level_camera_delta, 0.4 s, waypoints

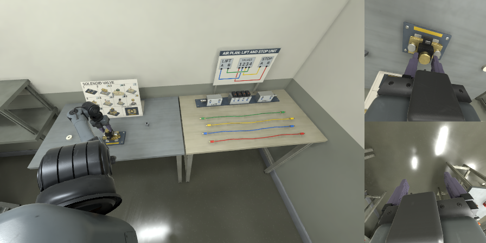R 341 638 -423, 0 100 0, 41 0 -91, 94. L -519 781 546, 0 100 0, -99 0 -17, 37. Base. Head 66 52. Camera 899, 0 78 62, 100 0 0

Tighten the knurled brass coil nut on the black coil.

R501500500 L502501500500393500500 B500500500
